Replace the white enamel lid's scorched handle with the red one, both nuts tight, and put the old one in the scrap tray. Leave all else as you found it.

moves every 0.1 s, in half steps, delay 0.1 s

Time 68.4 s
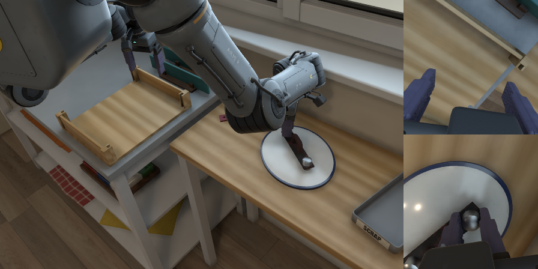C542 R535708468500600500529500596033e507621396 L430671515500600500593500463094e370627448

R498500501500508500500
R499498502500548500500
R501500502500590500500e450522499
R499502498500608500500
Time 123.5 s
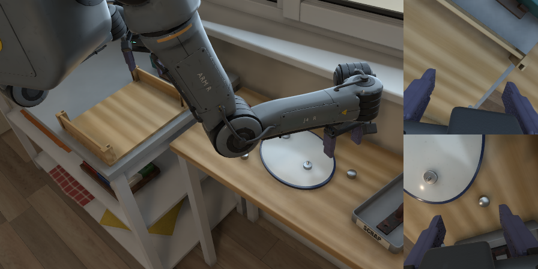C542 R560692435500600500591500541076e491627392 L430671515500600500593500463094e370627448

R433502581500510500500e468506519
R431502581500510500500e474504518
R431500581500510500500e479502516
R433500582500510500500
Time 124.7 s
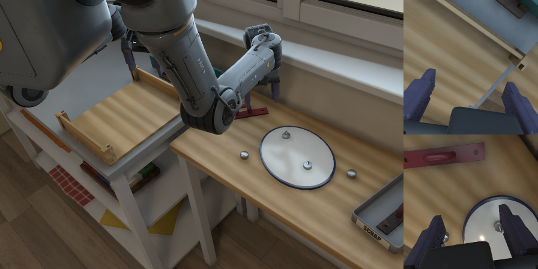C542 R514693490500600500599500516076e485626410 L430671515500600500593500463094e370627448

R448500560502508501500
R463500545502504501500
R477500529500502500500
R489498513500502500500
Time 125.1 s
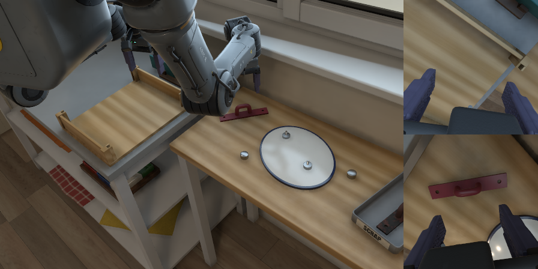C542 R504693502500600500599500511076e484623417 L430671515500600500593500463094e370627448

R497500503
hold
hold
R501520504
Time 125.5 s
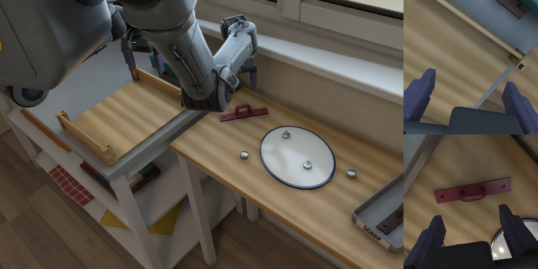C542 R503693503500600500599500510076e484623418 L430671515500600500593500463094e370627448

R504544505
R505556503
R505558503
R504558501
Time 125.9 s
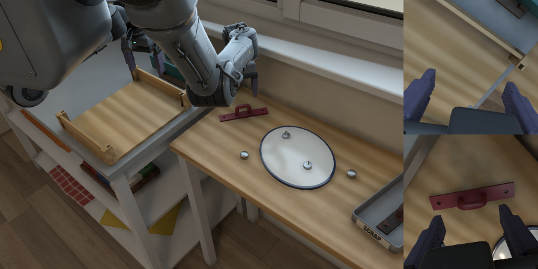C542 R504702504500600500599500510076e488621421 L430671515500600500593500463094e370627448

R502554499
R500546500
R498534501
R498518501
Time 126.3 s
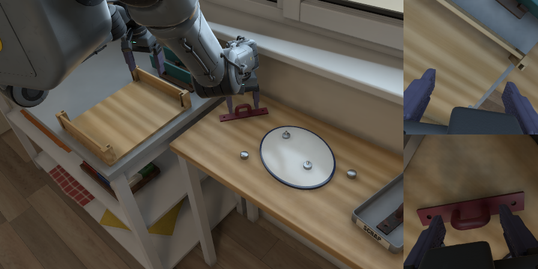C542 R504714504500600500599500510076e490619426 L430671515500600500593500463094e370627448

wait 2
R500500500500500500460
R500500500500500500460
R500500500500500500460
hold
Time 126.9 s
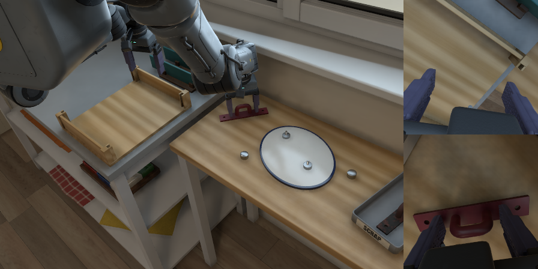C542 R504715504500600500599500511076e490619426 L430671515500600500593500463094e370627448

R500500500500500500460
R500500500500500500460
R500500500500500500490
R500500500500500500490
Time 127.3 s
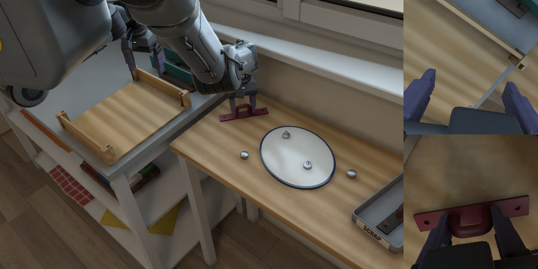C542 R504715504500600500599500511055e490619426 L430671515500600500593500463094e370627448

R500500500500500500490
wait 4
R500472500
R500444500
R500430500
R501426498500504500500
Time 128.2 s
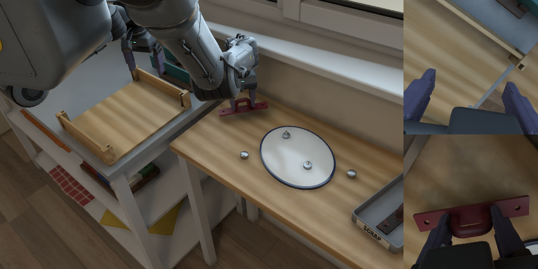C542 R504705504500600500599500510055e488621421 L430671515500600500593500463094e370627448

R512430484500514500500
R523442465500526500500
R539466439498542501500
R550488424498556501500
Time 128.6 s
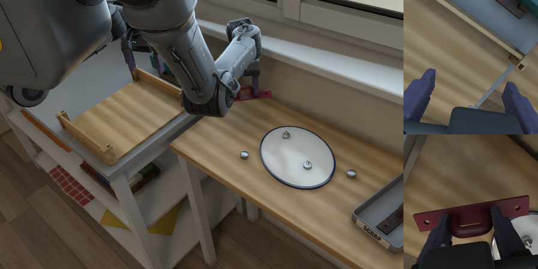C542 R509692496500600501600500490055e483625412 L430671515500600500593500463094e370627448

R553498419500560500500
R552500417500560500500
R553500419500562500500
R554498419498560501500
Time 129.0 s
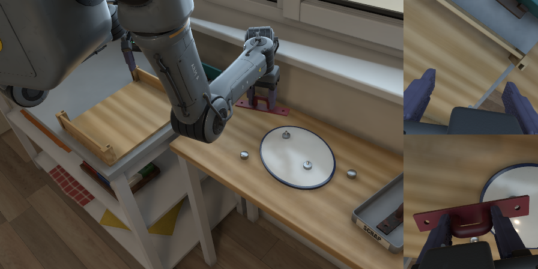C542 R521692478500600501584501446055e478629399 L430671515500600500593500463094e370627448

R555498421498560499500
R553498421499560498500
R550498424500556500500
R547500429500552500500
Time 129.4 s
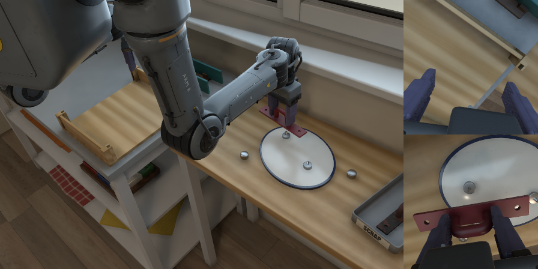C542 R533692460500600501552501414055e474630392 L430671515500600500593500463094e370627448

R539500446499542498500
R525500462500530500500
R512498482500514500500
R503498495
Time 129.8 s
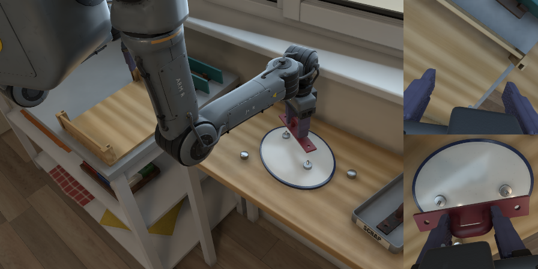C542 R539691452500600501530501405055e472630390 L430671515500600500593500463094e370627448

hold
hold
R500530500
R498558501498502501500
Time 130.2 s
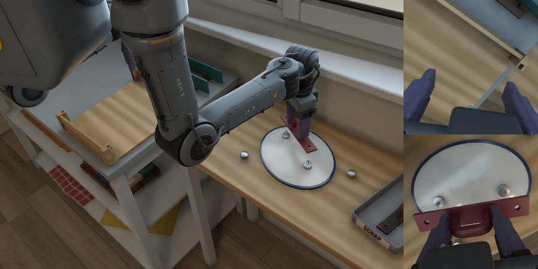C542 R539694452500600500530500405055e473630390 L430671515500600500593500463094e370627448

R498556501
R500540500
R500528500502500499500
R500522500
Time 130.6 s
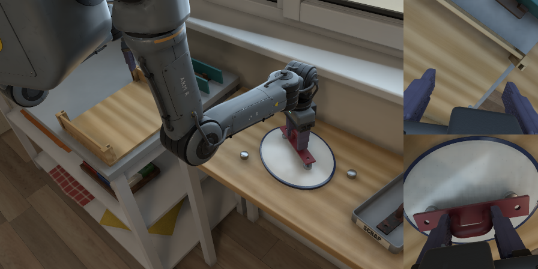C542 R539704451500600500529500404055e475630390 L430671515500600500593500463094e370627448

R500520500
R500518500
R500510500
hold
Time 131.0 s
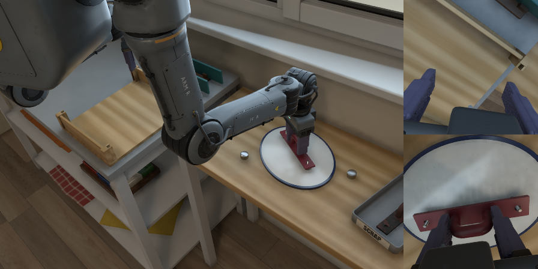C542 R539707452500600500529500404055e476630390 L430671515500600500593500463094e370627448

hold
R500502500500500500521
hold
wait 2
R498502499
